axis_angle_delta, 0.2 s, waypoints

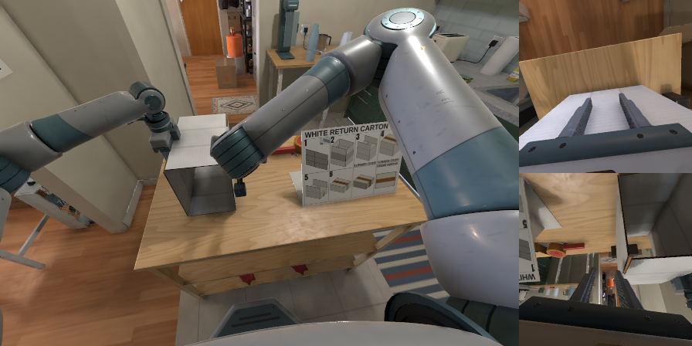R 573 -19 273, 80 -5 -60, 17 97 15, 45. L 651 224 149, 0 1 -100, 100 0 0, 65. Base. Head -8 48. Camera 133 -11 639, 66 -9 -75, -14 -99 0

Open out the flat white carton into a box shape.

right position: -1.9 4.0 0.0; rotation: -0.58 -0.56 0.59 14.6
left position: 0.0 0.0 -0.4; rotation: -0.71 -0.47 -0.52 0.4
base: 0.0 0.0 0.0
head: 0.2 0.0
